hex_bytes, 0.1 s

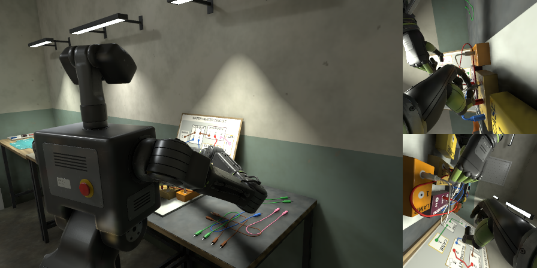R -47 401 1238, 8 43 90, -99 -10 13, 12, tips 17 28 107, 17 66 107, 7 43 74, -10 41 67, -21 39 60. L -172 494 1205, -3 57 82, -98 13 -12, 0, tips 16 -35 106, 20 -56 108, 7 -45 63, -10 -43 56, -22 -42 51. Base. Camera 564, -1 21 98, 100 4 0

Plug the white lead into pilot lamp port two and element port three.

800800800800800800DF38008008008008008008008008008008008008008008008057FF7E2800800800FFF800800800800800800800800800800800800800800800800800800
